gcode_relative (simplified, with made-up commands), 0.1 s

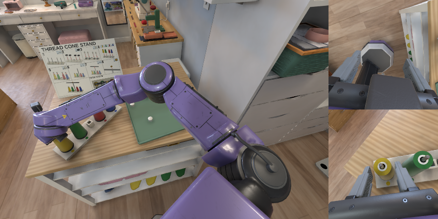R 645 59 134, 59 19 -78, 31 -95 0, 49. L 428 278 227, 0 0 -100, 56 -83 0, 94. Base. Camera 110 -52 640, 50 -45 -74, -67 -74 0

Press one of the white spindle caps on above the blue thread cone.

T1 G91 G1 X-12.9 Y-10.8 Z13.1
